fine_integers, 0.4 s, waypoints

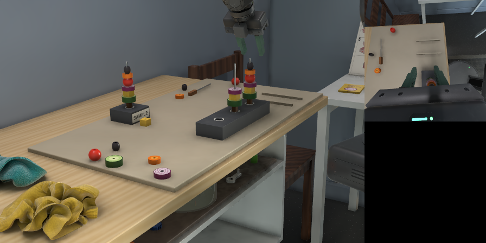R 514 25 192, 16 -46 -87, -94 -34 1, 44. Base. Camera -524 1080 461, 75 -58 -31, -62 -79 -3
51375,2485,19233,22797,-15947,5939,4416,0,0,0

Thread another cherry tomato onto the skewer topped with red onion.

62973,-5932,14708,22774,-15915,6048,4416,-7,16,0
